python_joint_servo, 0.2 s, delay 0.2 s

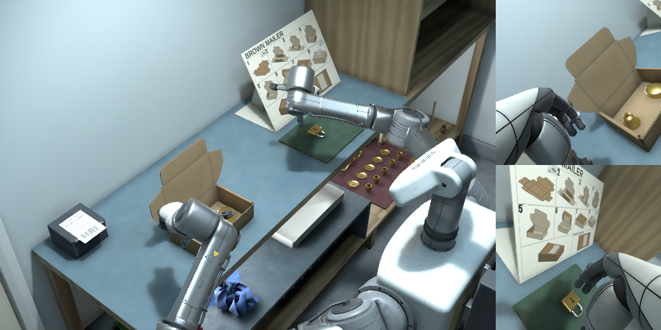R joints 57 58 -41 88 39 -111 95, 714 -484 131, 0 -1 -100, 33 -95 1, 70, tips 12 8 134, 26 94 135, 7 94 135, -11 43 72. L joints 51 56 -35 130 48 -84 52, 629 185 172, 16 -5 -99, -94 30 -17, 40, tips 14 -22 134, 26 -79 135, 7 -79 135, -11 -43 71. Torso joints 620. Base. Camera -194 887 1289, 49 -59 -64, -78 -63 -2
right.servo_j([0.993, 1.008, -0.710, 1.542, 0.677, -1.933, 1.661])
right.gripper.move(0.070)
right.move_thumb(0.012, 0.008, 0.134)
right.move_index(0.026, 0.094, 0.135)
right.move_middle(0.007, 0.094, 0.135)
right.move_ring(-0.011, 0.043, 0.072)
left.servo_j([0.891, 0.986, -0.617, 2.266, 0.839, -1.465, 0.912])
left.gripper.move(0.040)
left.move_thumb(0.014, -0.022, 0.134)
left.move_index(0.026, -0.079, 0.135)
left.move_middle(0.007, -0.079, 0.135)
left.move_ring(-0.011, -0.043, 0.071)
torso.move(0.620)
base.move(0.000, 0.000, 0.000)

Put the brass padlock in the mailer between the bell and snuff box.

right.servo_j([1.048, 1.001, -0.723, 1.274, 0.643, -1.932, 1.706])
right.gripper.move(0.071)
left.servo_j([0.890, 0.986, -0.617, 2.267, 0.839, -1.465, 0.912])
left.move_thumb(0.014, -0.023, 0.134)
left.move_ring(-0.011, -0.044, 0.070)
